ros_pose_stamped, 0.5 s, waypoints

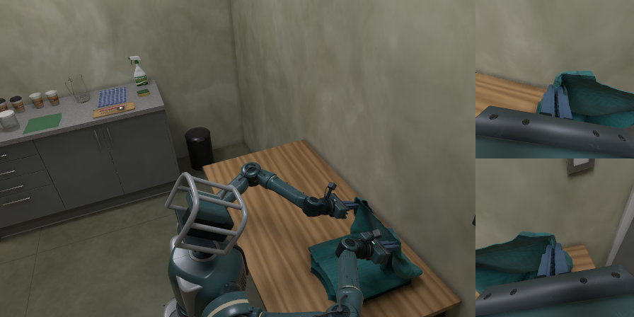R 676 -127 1064, 95 1 -33, 1 -100 0, 4. L 669 108 1068, 95 2 -32, 3 -100 2, 4. Base. Camera -36 -831 2095, 21 80 -56, 95 -31 -10
right_pose: {position: {x: 0.6756, y: -0.1272, z: 1.0640}, orientation: {x: -0.814, y: -0.004, z: -0.580, w: 0.001}}
right_gripper: {position: 0.0044}
left_pose: {position: {x: 0.6689, y: 0.1075, z: 1.0682}, orientation: {x: -0.814, y: -0.017, z: -0.581, w: 0.000}}
left_gripper: {position: 0.0043}
base: {forward: 0.0000, left: 0.0000, turn_left: 0.000}

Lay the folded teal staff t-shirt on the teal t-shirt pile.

right_pose: {position: {x: 0.5509, y: -0.1237, z: 0.9368}, orientation: {x: -0.835, y: -0.006, z: -0.550, w: -0.001}}
right_gripper: {position: 0.0000}
left_pose: {position: {x: 0.5435, y: 0.1082, z: 0.9415}, orientation: {x: -0.834, y: -0.015, z: -0.551, w: 0.002}}
left_gripper: {position: 0.0000}
base: {forward: -0.0001, left: 0.0000, turn_left: 0.000}
